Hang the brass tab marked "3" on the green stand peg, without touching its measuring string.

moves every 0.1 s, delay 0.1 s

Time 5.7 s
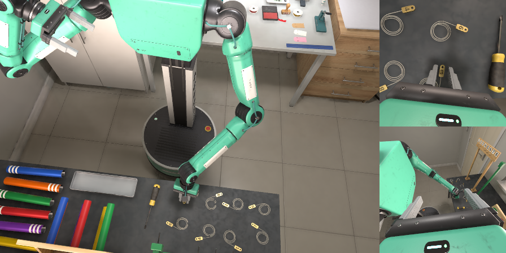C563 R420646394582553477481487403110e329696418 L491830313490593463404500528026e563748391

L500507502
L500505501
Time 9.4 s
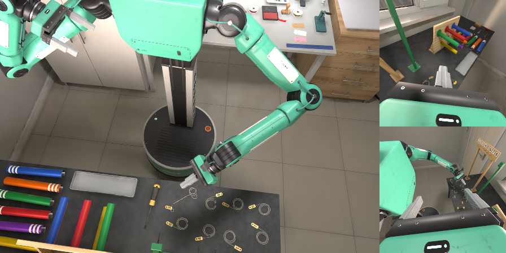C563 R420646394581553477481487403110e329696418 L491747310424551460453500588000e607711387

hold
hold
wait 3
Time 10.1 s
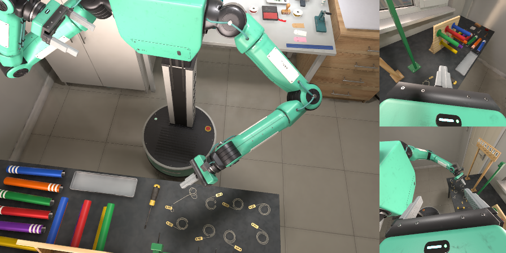C563 R420646394581553477481487403110e329696418 L491747310424551460453500588000e607711387

L493508495498503496511
L487517493498507492500
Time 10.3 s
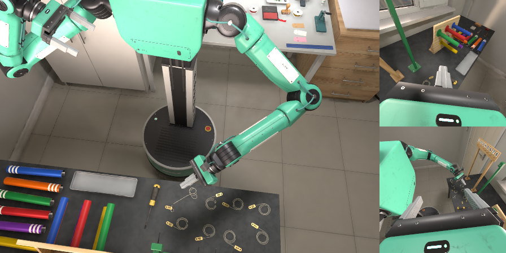C563 R420646394581553477481487403110e329696418 L490748309425552460454501589006e606711386

L483526492498510489505
L481534493499511487500
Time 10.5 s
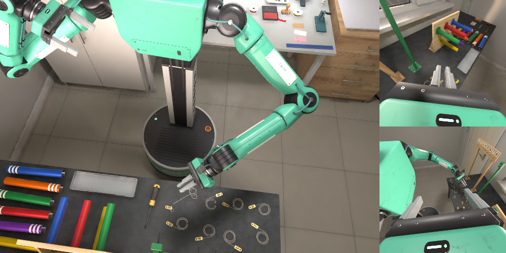C563 R420646394581553477481487403110e329696418 L488752308426556463458505591011e602713383

L481539496501512486506
L480541499503513487500
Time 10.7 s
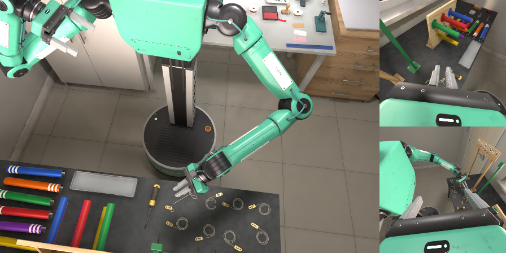C563 R420646394581553477481487403110e329696418 L483760306428562469467509594016e596715378

L480543501504513487505
L480545502504513488500
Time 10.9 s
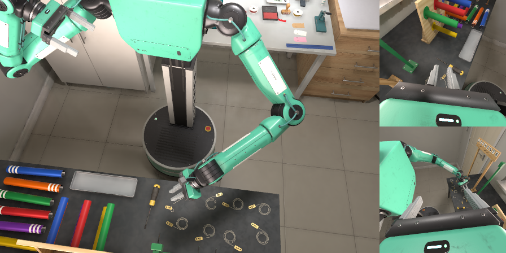C563 R420646394581553477481487403110e329696418 L479769305432570477478510597022e589718373

L481547503504514488506
L483548504504514488500
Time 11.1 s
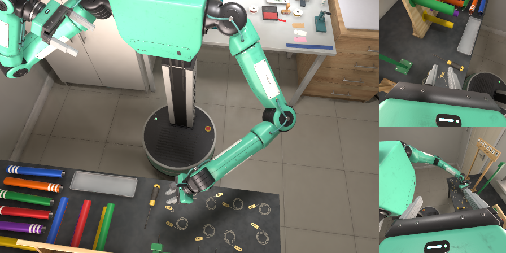C563 R420646394581553477481487403110e329695418 L474779305437577486488508599027e580720369

L487548503503513487500
L492547501502512486500
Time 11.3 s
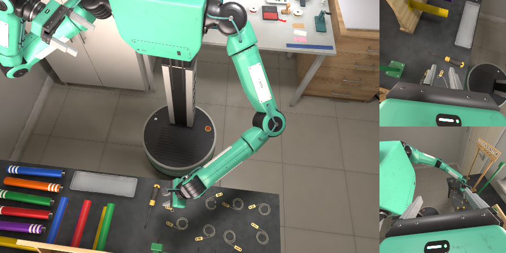C563 R420646394581553477481487403110e329695418 L470791306444582496500505600033e571723365

L497544499501511486500
L502538498500510486500
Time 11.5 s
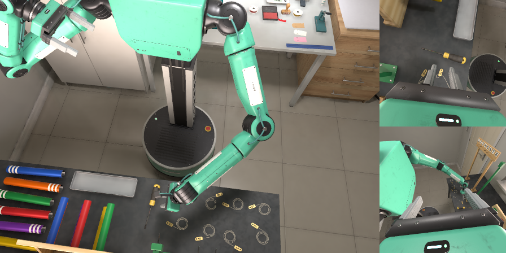C563 R420646394581553477481487403110e329695418 L468802306452588502510503599033e561724362

L505532497499509486500
L506522497498507490500
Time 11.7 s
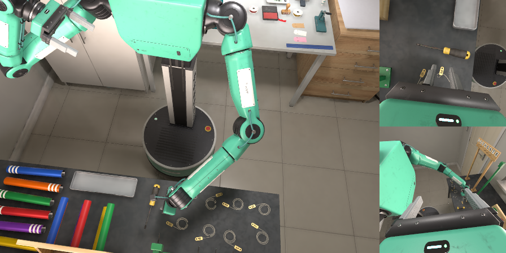C563 R420646394581553477481487403110e329695418 L468811305462592506518501598033e552725360

L505512498498504494500
L504505499499501496500
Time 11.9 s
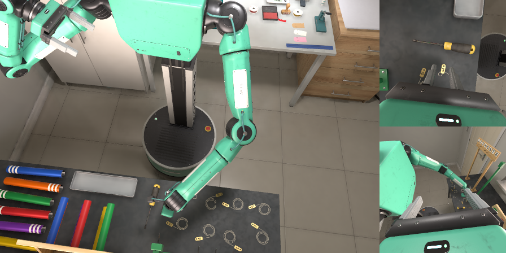C563 R420646394581553477481487403110e329695418 L469817304470595507524500597033e546725359

hold
L501499501500500500500
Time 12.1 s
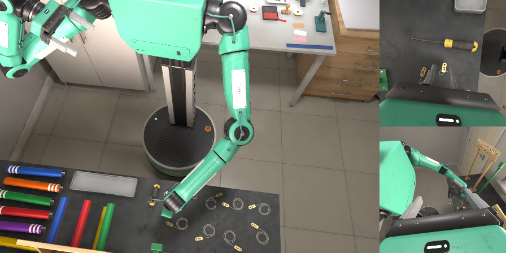C563 R420646394581553477481487403110e329695418 L469818304473596507525500597033e544725359

hold
hold
L501506503500499500493
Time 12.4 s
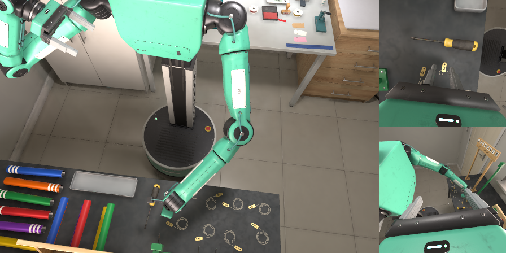C563 R420646394581553477481487403110e329695418 L469818304474596507525500597033e544725359

L501513504
L501519506
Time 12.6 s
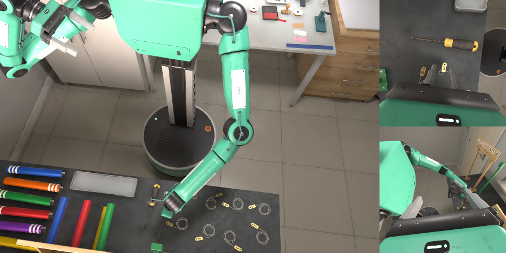C563 R420646394582553477481487403110e329695418 L469820304474596507525500597026e544726359

L502522506500499500500
L501520504
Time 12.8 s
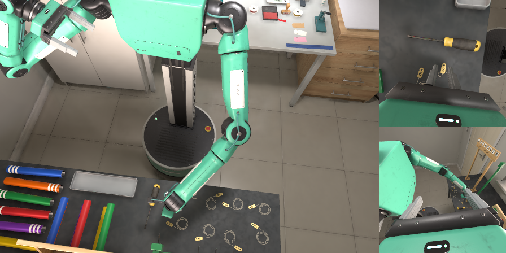C563 R420646394582553477481487403110e329695418 L470824305474596507525499597026e541727360

L501515502
L500511502
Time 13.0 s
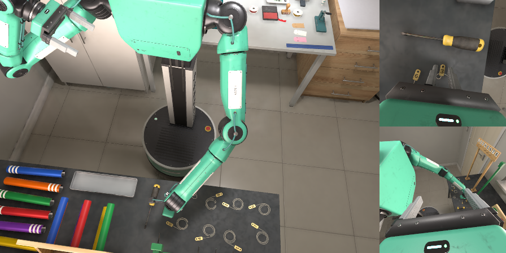C563 R420646394581553477481487403110e329695418 L470829306474596507524499597026e539729362

L501509502
L501505501
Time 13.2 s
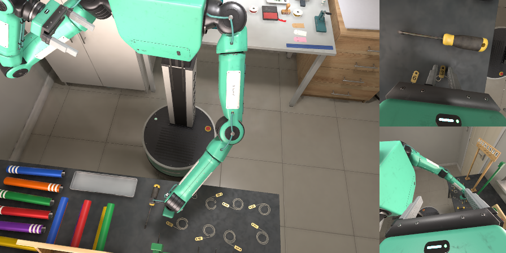C563 R420646394582553477481487403110e329695418 L470832306474596507524499597026e536730362

L501502501
L501500500
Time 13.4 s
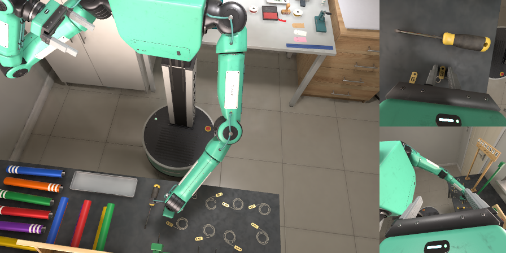C563 R420646394582553477481487403110e329695418 L470833306474596507524499597026e535731363

L501500501
hold
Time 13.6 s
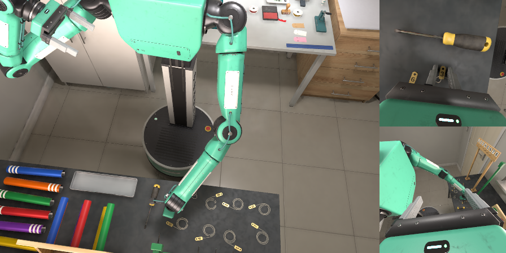C563 R420646394582553477481487403110e329695418 L470834306474596507524499597026e534731363

hold
L501500501500500501496
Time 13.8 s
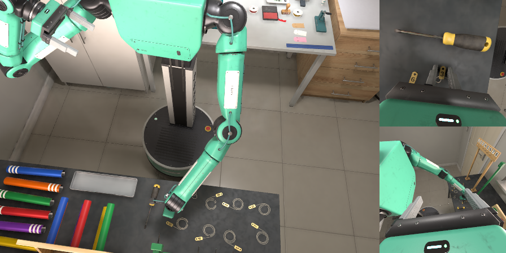C563 R420646394582553477481487403110e329696418 L470834306474596507524500597026e534731363

hold
L501500501500500500496
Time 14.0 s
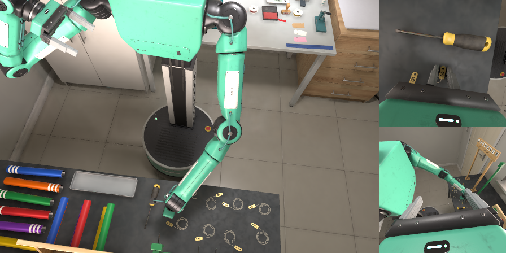C563 R420646394582553477481487403110e329696418 L470834306473596507524500597022e535731363

hold
L501500501500500500496
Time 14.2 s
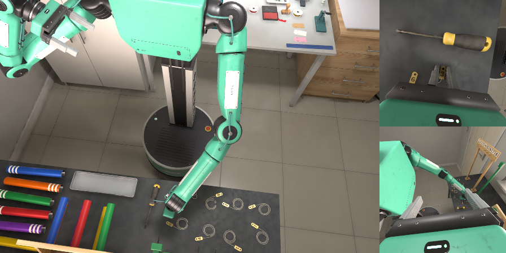C563 R420646394582553477481487403110e329696418 L470834306473596507524500597017e535731363

hold
L501500501500500500496
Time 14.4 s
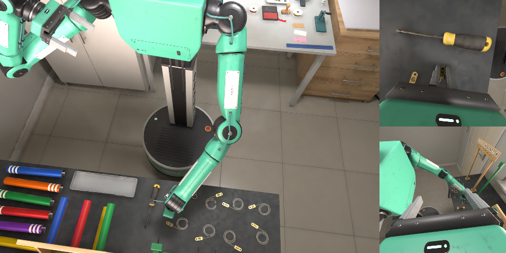C563 R420646394582553477481487403110e329696418 L470834306473596507524500597013e534731363

hold
L501500501500500500496
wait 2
L501496502
L501491502
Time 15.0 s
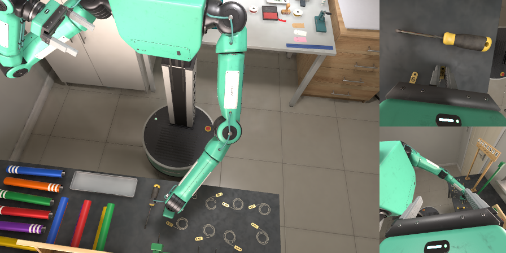C563 R420646394582553477481487403110e329696418 L470834306473596507524500597013e534731363

L501483501
L501475501
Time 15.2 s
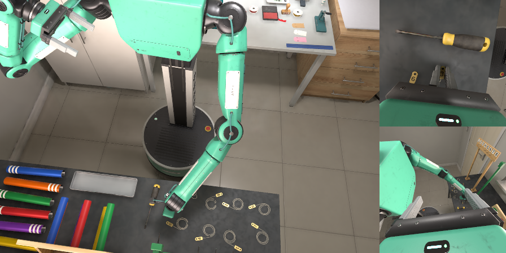C563 R420646394582553477481487403110e329696418 L470832306473596507524500597013e536730363

L502467501
L502460501500499501500
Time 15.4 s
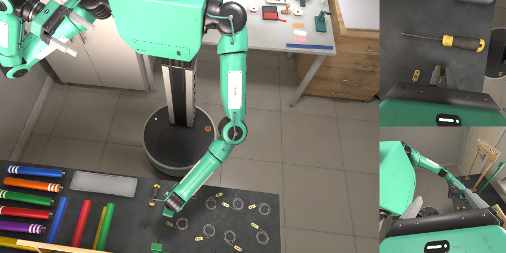C563 R420646394582553477481487403110e329696418 L470827306473596507524500597013e541729361

L502454500501497504500
L502450500502495507500
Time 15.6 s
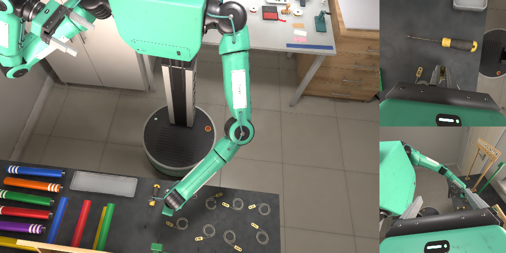C563 R420646394582553477481487403110e329696418 L470818306473596506523500597013e547726359

L502448500502494510500
L502449500503494513500
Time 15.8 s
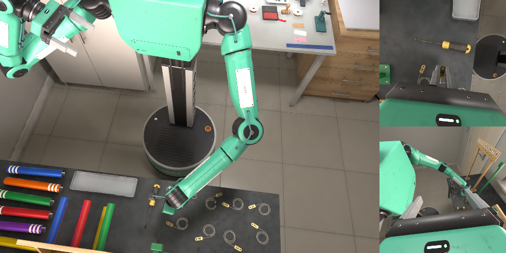C563 R420646394582553477481487403110e329696418 L470807306468595506519500598013e554722358

L502449499503493516500
L502450498502491517500
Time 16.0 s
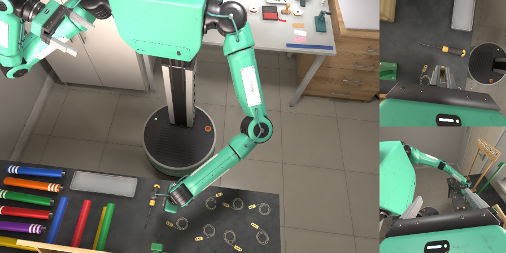C563 R420646394582553477481487403110e329696418 L470796306459591506515500599013e562720359

L502453498502491517500
L502456498501491517500
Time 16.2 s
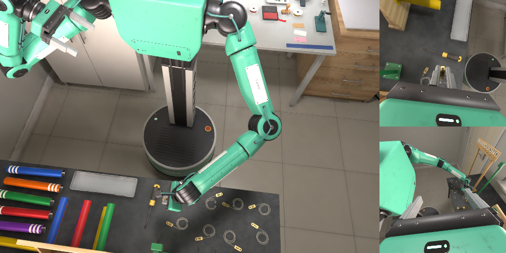C563 R420646394582553477481487403110e329696418 L471785305448585504508501600013e569718361

L502460498500491517500
L502463498500491518500
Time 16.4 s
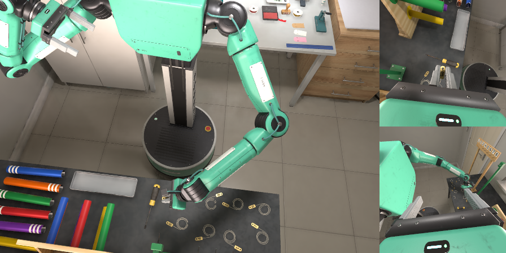C563 R420646394582553477481487403110e329696418 L471775304438578501501500600013e576717363

L503465498499491518500
L503466497498490517500
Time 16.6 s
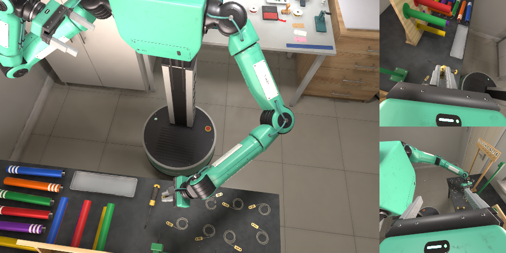C563 R420646394582553477481487403110e329696418 L472767304428569496494500600013e581718367

L503467497498490517500
L502468497497490517500
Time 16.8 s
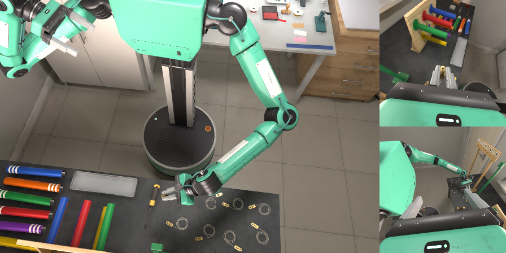C563 R420646394582553477481487403110e329696418 L473759303420560489487500599013e585718371

L503470497497489516500
L503471497496489516500
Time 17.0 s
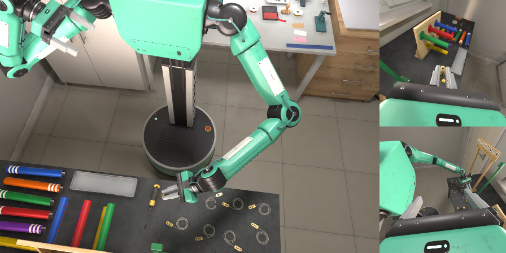C563 R420646394582553477481487403110e329696418 L473752302415549482480500598013e589720374

L503472497495489516500
L503472497495489515500
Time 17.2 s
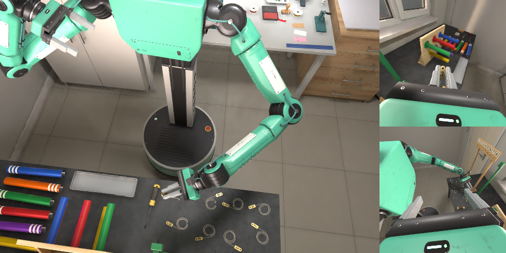C563 R420646394582553477481487403110e329696418 L474746301411538473471500596013e591721378

L503473496494489514500
L502473496493489514500
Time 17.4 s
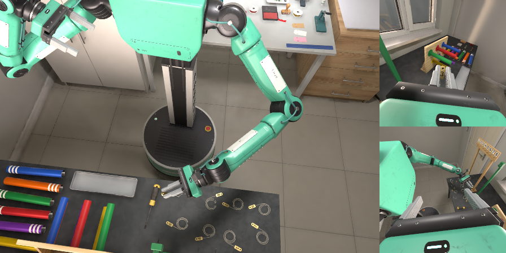C563 R420646394581553477481487403110e329696418 L475739301410527465463500593013e593723382

L502474496493488514500
L503475495493487513500
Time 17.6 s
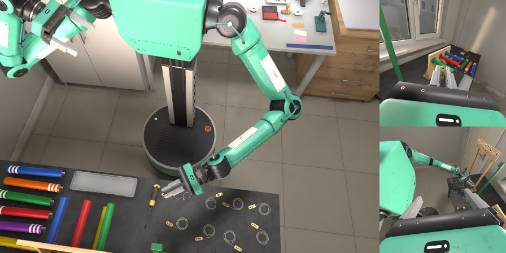C563 R420646394581553477481487403110e329696418 L475734299411516456456500590013e593726385

L502474495492487512500e503494496
L502474495492487511500e508479484
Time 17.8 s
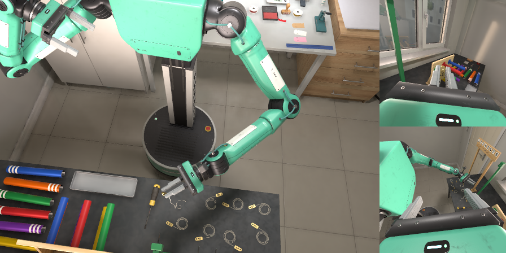C563 R420646394581553477481487403110e329696418 L476728298415504447447500585013e593728388

L503474494492486510500e503483484
L503475493492485509500e495496490
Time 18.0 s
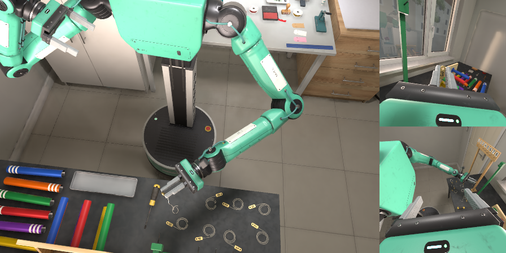C563 R420646394581553477481487403110e329696418 L476723297421494439439500579013e595723384

L502473492494484506500
L502472489497482503500
